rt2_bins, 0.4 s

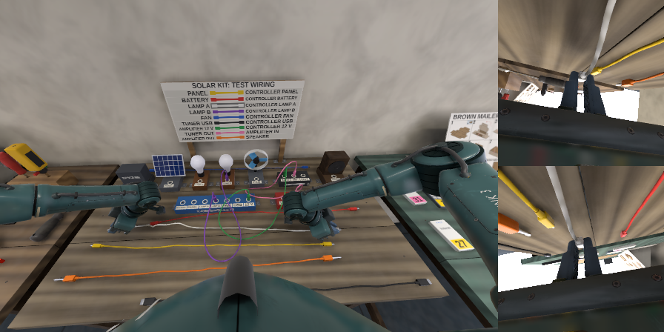R 375 -298 47, -1 -75 -66, 100 -2 0, 10. L 412 433 47, -11 74 -66, -99 -15 0, 10. Base. Camera 113 -4 569, 75 -3 -67, -5 -100 0

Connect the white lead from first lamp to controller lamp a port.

0 69 122 133 138 128 111 255 52 131 133 119 127 134 255 128 128 128
